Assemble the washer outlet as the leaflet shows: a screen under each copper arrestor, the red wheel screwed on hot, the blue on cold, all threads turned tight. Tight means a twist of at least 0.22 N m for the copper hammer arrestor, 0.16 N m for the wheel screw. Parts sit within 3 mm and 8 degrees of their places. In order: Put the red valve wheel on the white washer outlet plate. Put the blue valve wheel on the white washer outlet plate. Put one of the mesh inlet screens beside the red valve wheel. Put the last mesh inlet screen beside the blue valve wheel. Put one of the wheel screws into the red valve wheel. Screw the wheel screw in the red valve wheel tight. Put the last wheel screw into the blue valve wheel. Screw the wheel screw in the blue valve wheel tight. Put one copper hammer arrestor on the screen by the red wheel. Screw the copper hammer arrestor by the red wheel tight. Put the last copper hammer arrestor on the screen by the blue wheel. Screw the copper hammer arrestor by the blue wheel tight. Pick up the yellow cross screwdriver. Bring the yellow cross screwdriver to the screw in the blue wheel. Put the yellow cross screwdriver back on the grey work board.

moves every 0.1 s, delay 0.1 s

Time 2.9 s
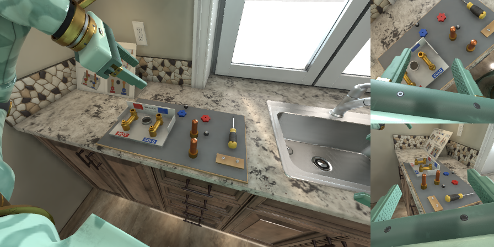C543 R579552278423508564559469575110e607600197 L475540335542576549539533414068e393542308

R532499475e502495483 L529535522493484497500
R528499478 L529533520492483497500
R522500483 L528532520492483497500e526504516
R513500490 L527531519493483497500e523497513
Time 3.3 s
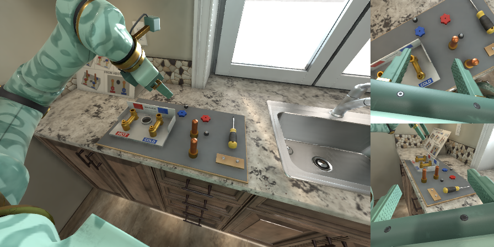C543 R592552268423508564559469575110e608597189 L488554344534580549559522422068e405547317

L525530519494483497500e523496512
L525529518495482497500e525497512
L525529518495482497500e526497511
L525529519495482497500e529497511
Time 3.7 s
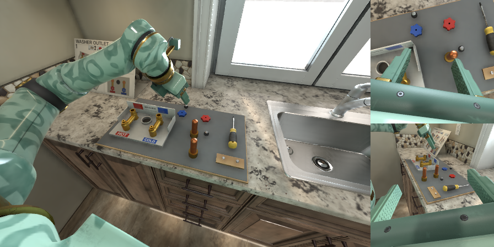C543 R594552267423508563559469575110e609597187 L498567352525583549577513438068e415547322

L525529519495482497500e530498510
L526531519495482497500e531496509
L527531520496482497500e533495508
L529533521497482497500e536496507
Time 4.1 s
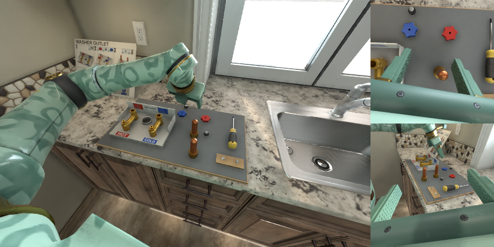C543 R594552267423508563559469575110e609597187 L509580360516586548591506459068e428546327

L530534522497483497500e540495506
L530533522498484497500e542495504
L527531520498486498500e541496501
L523526517499489498500e535498499
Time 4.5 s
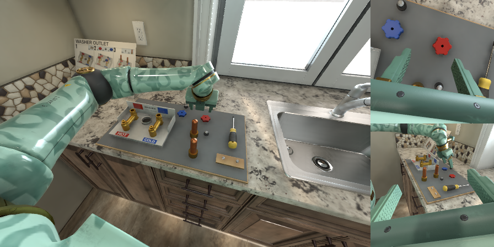C543 R594552267423508563559469575110e609596187 L521594369507588547598502482068e444543329

L518519513500493498500e527500498
L510511507500496499500
hold
hold
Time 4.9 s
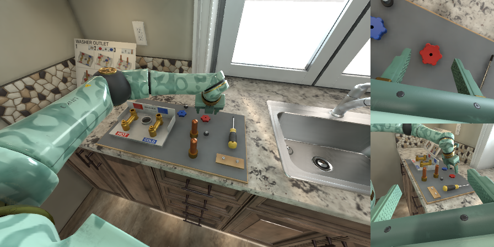C543 R594552267423508563559469575110e609596187 L527601373504588546600500491068e456543328

L499499500
L500501501
L500507503
L500514504
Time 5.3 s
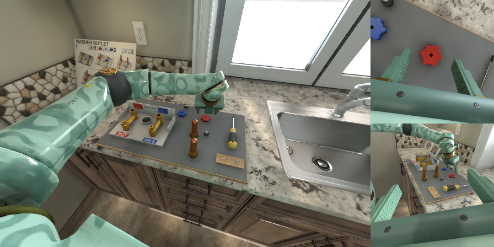C543 R594552267423508563559469575110e609596187 L528602374504588547600500491068e456544328

L500518505
L500519505501500499500
L500517505
L500514503
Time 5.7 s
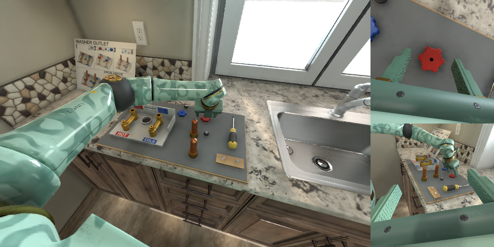C543 R594552267423508563559469575110e609596187 L528609376505588547600500491068e457548328

L500507502
L500502500
hold
hold
L499500500500500500460
